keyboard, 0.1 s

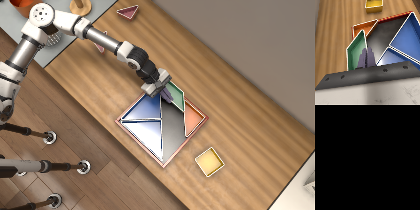R 43 1049 274, 53 70 -48, -68 1 -74, 3. Base. Camera 1149, 0 97 23, 100 0 0

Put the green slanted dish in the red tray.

> f3 s1 x3
